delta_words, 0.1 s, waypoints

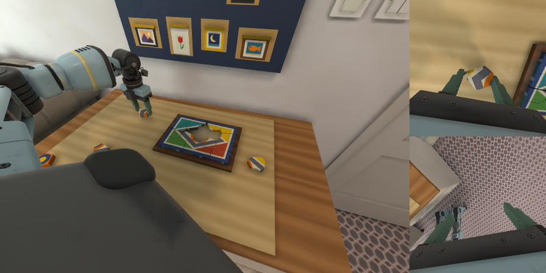R 489 144 -210, 0 100 0, 73 0 -68, 110. L -271 412 565, 0 100 1, 89 1 -45, 59. Base. Head 43 46. Camera 477, 0 71 70, 100 0 0

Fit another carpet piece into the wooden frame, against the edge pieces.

L right 85 near 25 cw 25 close 2 B500500500 E499500
